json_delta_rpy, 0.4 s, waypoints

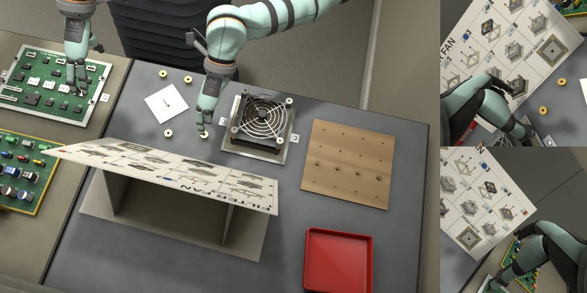R 462 14 244, 0 0 -100, 100 0 0, 81, tips 13 -10 103, 18 89 104, 3 90 105. L 434 238 111, 0 0 -100, -100 4 0, 49, tips 13 2 103, 13 -83 105, 5 -37 63. Base. Camera 843 373 933, -38 -10 -92, -25 97 0

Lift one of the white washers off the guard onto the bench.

{"right": {"position": {"x": -0.9, "y": 1.7, "z": 0.4}}, "left": {"position": {"x": -33.8, "y": 58.1, "z": -5.6}, "rotation": {"roll": -0.4, "pitch": 0.1, "yaw": -45.4}, "grip": 0.27, "thumb": {"thumb_x": 1.3, "thumb_y": -19.4, "thumb_z": -12.7}, "index": {"index_x": 0.8, "index_y": 19.0, "index_z": -13.7}, "middle": {"middle_x": 0.0, "middle_y": 0.0, "middle_z": -0.1}}}
